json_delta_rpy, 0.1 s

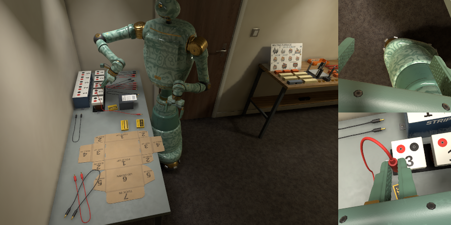R 428 -295 223, 45 -45 -77, -67 -74 4, 11. L 283 237 121, 19 0 -98, 0 -100 1, 110. Base. Camera 1256 755 1036, -67 -38 -64, -53 84 6

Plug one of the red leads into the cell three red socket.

{"right": {"position": {"x": 9.4, "y": -13.1, "z": -21.2}, "rotation": {"roll": -1.4, "pitch": -2.0, "yaw": -0.8}, "grip": 0.00}}
